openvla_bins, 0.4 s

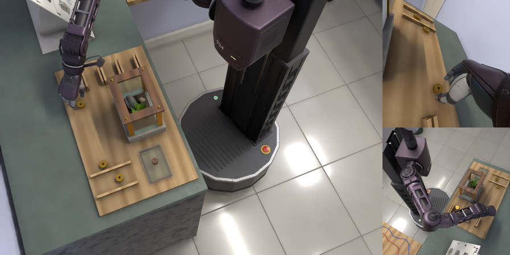R -368 -86 1306, -2 42 91, -32 86 -40, 23, tips 12 14 104, 13 64 106, 5 36 62, -8 34 56, -18 33 51. Base. Camera 2066, 2 -42 -91

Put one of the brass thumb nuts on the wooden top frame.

128 132 137 128 128 128 74 128 128 128 128 128 128 128 128 128 128 128 128 128 128 128 128 128 128
